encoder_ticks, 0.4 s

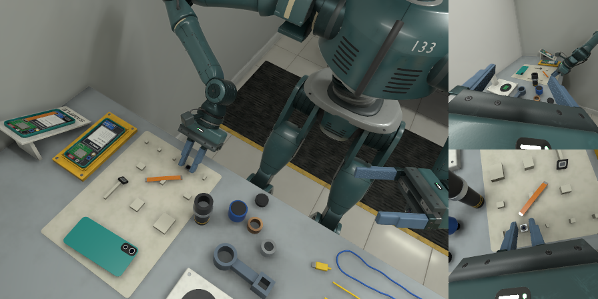R joints 53 74 -87 132 -160 60 79, 407 -282 26, 61 -1 -79, -1 -100 0, 24. L joints 9 12 8 137 -103 74 -50, 402 103 277, 49 -87 -7, -83 -44 -36, 110. Torso joints 379. Base. Camera 808 -13 773, -54 -24 -81, -53 84 11
2647,2895,1053,3551,228,2730,2948,24,2146,2186,2137,3601,870,2892,1483,110,379,0,0,2048

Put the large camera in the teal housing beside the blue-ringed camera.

2651,2900,1056,3553,236,2730,2943,11,2146,2186,2137,3601,870,2892,1483,110,379,0,0,2048
